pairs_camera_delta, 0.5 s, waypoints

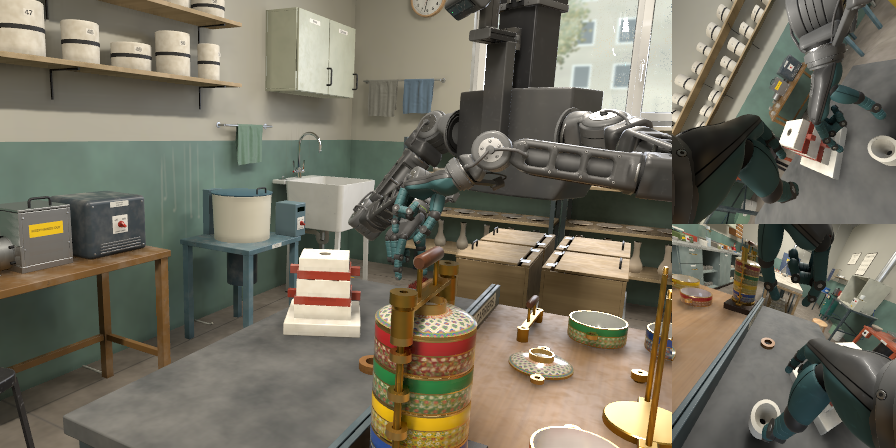R 165 105 1168, 10 99 -4, -68 4 -73, 55, tips 15 -1 124, 15 94 125, 7 44 74, -10 41 66. L 141 15 1048, -41 91 -1, 73 32 -60, 24, tips 15 -20 125, 15 -73 125, 6 -44 74, -10 -40 66. Base. Camera 424, 3 -98 -18

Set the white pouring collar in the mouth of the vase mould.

R: position x=-2 y=+53 z=+10 rotation rx=+0.3 ry=+2.2 rz=+0.7 grip=-1 thumb thumb_x=+0 thumb_y=+0 thumb_z=+0 index index_x=+0 index_y=+0 index_z=+0 middle middle_x=+0 middle_y=+0 middle_z=+0 ring ring_x=+0 ring_y=+0 ring_z=+0 | L: position x=+23 y=-9 z=-32 rotation rx=+6.8 ry=-20.4 rz=-3.8 grip=-1 thumb thumb_x=+0 thumb_y=+0 thumb_z=+0 index index_x=+0 index_y=+0 index_z=+0 middle middle_x=+0 middle_y=+0 middle_z=+0 ring ring_x=+0 ring_y=+0 ring_z=-1 | base forward=+0 left=+0 turn_left=+0.0
